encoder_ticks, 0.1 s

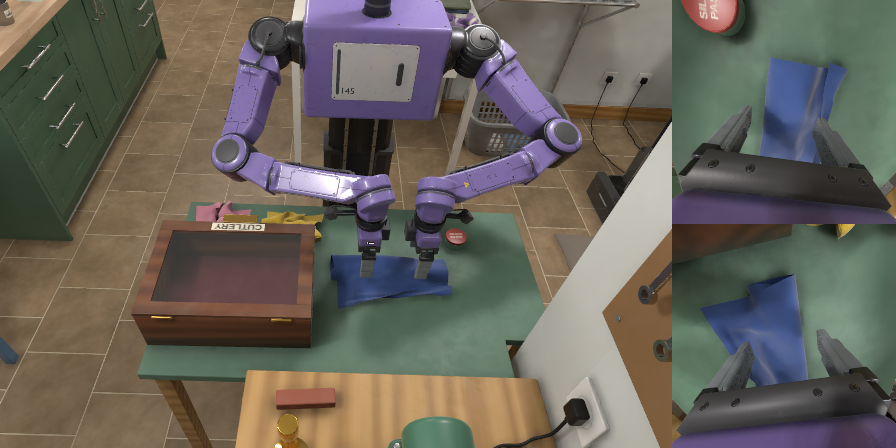R joints 54 19 108 97 -81 -121 22, 441 -9 52, -1 0 -100, -100 1 1, 88. L joints 62 41 100 109 -79 -107 10, 442 119 51, 0 0 -100, 100 0 0, 86. Torso joints 834. Base. Camera 1150 -117 931, -68 3 -73, 0 100 4
2665,2266,3276,3150,1123,673,2296,88,2752,2514,3185,3283,1152,834,2159,86,834,0,0,2048

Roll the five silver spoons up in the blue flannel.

2633,2260,3276,3131,1072,703,2264,88,2726,2509,3177,3265,1111,866,2136,86,833,0,0,2048
